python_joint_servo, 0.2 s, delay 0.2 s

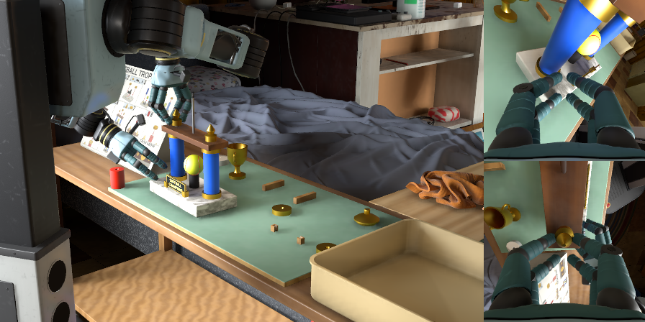R joints 69 22 -75 87 70 -98 -84, 488 -67 199, -1 -4 -100, -82 57 -2, 21, tips 19 -19 131, 19 18 131, -19 12 130, -19 -14 130. L joints 49 28 -86 72 -48 40 -150, 442 -41 72, -7 -87 -49, -85 -21 49, 5, tips 19 11 131, 19 -10 131, -19 -11 130, -19 11 131. Torso joints 777. Base. Camera -1089 -791 654, 90 31 -31, 32 -95 0
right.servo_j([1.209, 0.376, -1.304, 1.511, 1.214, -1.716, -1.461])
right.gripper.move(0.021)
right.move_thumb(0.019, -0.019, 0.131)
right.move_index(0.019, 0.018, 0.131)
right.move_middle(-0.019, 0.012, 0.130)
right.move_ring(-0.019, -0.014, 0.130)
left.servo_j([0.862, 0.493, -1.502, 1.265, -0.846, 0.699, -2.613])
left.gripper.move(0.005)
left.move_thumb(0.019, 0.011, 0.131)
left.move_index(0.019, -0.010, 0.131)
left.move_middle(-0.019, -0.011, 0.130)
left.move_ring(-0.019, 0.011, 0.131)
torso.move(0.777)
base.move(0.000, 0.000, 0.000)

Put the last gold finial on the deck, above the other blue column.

right.servo_j([1.206, 0.373, -1.306, 1.503, 1.210, -1.711, -1.466])
right.gripper.move(0.028)
right.move_thumb(0.019, -0.024, 0.131)
right.move_index(0.019, 0.023, 0.131)
right.move_middle(-0.019, 0.017, 0.130)
right.move_ring(-0.019, -0.019, 0.130)
left.servo_j([0.857, 0.487, -1.500, 1.248, -0.844, 0.704, -2.622])
left.move_index(0.019, -0.011, 0.131)
left.move_middle(-0.019, -0.030, 0.135)
